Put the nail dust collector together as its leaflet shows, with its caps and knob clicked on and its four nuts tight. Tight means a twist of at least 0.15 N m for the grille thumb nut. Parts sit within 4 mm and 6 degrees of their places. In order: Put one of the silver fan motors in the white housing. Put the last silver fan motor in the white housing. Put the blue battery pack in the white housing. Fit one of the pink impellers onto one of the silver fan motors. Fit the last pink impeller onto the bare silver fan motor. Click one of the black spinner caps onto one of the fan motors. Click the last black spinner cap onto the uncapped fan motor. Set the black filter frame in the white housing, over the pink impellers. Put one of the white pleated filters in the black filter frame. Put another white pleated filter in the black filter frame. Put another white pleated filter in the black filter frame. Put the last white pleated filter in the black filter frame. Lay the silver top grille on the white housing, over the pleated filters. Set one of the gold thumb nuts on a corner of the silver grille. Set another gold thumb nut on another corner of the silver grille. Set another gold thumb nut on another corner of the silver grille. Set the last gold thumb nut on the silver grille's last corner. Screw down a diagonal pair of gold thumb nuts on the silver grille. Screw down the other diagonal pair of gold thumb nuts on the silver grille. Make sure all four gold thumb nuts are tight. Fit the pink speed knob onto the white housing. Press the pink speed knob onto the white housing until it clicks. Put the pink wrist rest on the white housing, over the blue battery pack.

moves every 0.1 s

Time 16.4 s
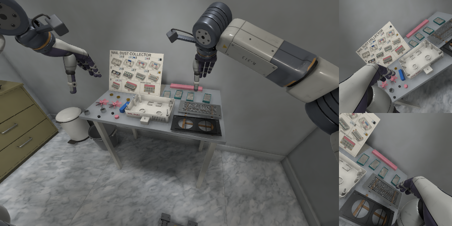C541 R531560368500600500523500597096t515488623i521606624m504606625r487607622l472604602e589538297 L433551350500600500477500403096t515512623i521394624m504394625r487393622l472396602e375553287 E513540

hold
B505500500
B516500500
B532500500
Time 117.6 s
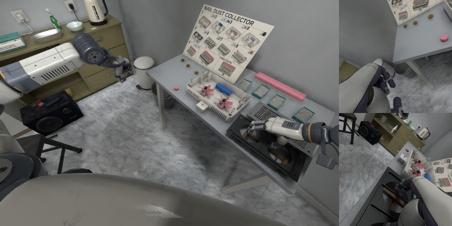C555 R593619303493600507429491570065t515508625i523587625m506588625r490541557l478541552e643555211 L451604374500600500463500407011t517471606i518434608m507457574r490460566l479460559e380561296 E514554

R498450504500501500500
R494449510m500483497r499501499l500500499
R487459523e503500525 Le500501500
R478477537499501500500
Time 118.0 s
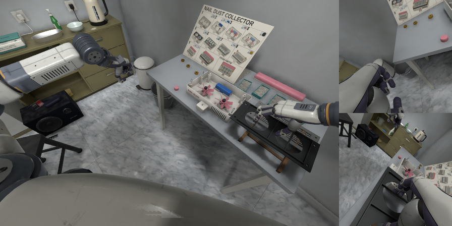C555 R589600309493600507430490571065t515508625i523587625m506588625r490542556l478542551e643553213 L451604374500600500463500407011t517471606i518434608m507457574r490460566l479460559e380561297 E514554

R473492547
R470500550499502500500
R471500550500502500500
R470499550501502500500e487506560
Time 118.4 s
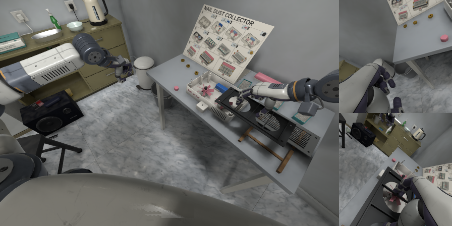C555 R578599328493600506432491573065t515508625i523587625m506588625r490542556l478542551e642558237 L451604374500600500463500407011t517471606i518434608m507457574r490460566l479460559e380561297 E514554

R470499550501502500500e484503557
R470500550
R471500550500502500500
R471500550
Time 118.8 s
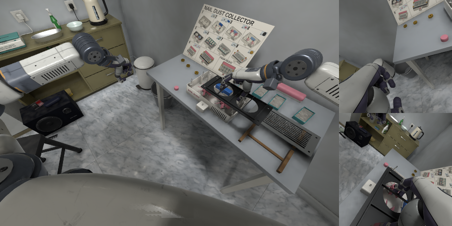C555 R566598348494600505434492574065t515508625i523587625m506588625r490542556l478542551e635559259 L451604374500600500463500407011t517471606i518434608m507457574r490460566l479460559e380561296 E514554

R472501548500502499500
R473502546
R479506537
R487510523501501500500
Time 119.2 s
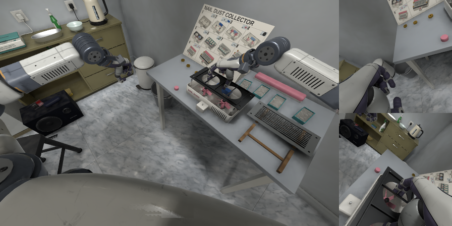C555 R557599363494600505434493575065t515508625i523587625m506588625r490542556l478542551e623560276 L451604374500600500463500407011t517471606i518434608m507457574r490460566l479460559e380561296 E514554

R495511510
R499506503
hold
hold
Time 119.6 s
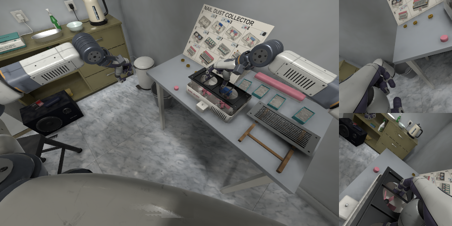C555 R556602366494600506435492576065t515508625i523587625m506588625r490542556l478542551e621561278 L451604374500600500463500407011t517471606i518434608m507457574r490460566l479460559e380561297 E514554

R500502500501500500500
R500504500501500499500
R500505499501499499500
R500504500501499499500
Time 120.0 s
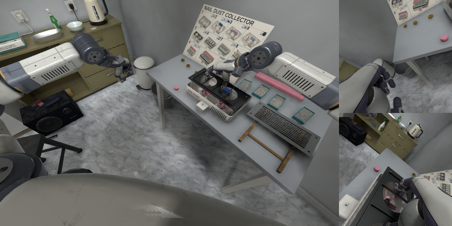C555 R556603366495600507435492575065t515508625i523587625m506588625r490542556l478542551e621562278 L451604374500600500463500407011t517471606i518434608m507457574r490460566l479460559e380561297 E514554

R500503500
R500501500
hold
Rt501536493i499480499r500501500
hold
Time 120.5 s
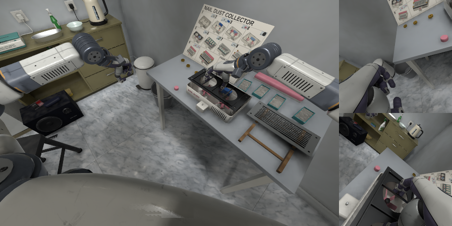C555 R556604366495600507434491575065t515508625i524587625m506588625r490542556l478542551e621562278 L451604374500600500463500407011t517471606i518434608m507457574r490460566l479460559e380561297 E514554

R500500500
R500501500
R500502500e501497499
R500503500
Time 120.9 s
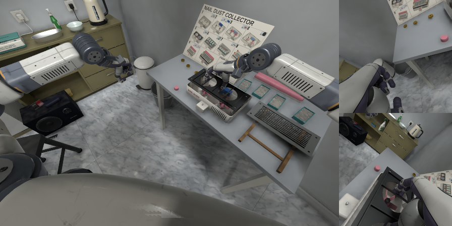C555 R556604366495600507434491575065t514508624i524587626m506588625r490543556l478542551e621562278 L451604374500600500463500407011t517471606i518434608m507457574r490460566l479460559e380561297 E514554

R500503500
R500504500
hold
R500502500t504536493i499480498
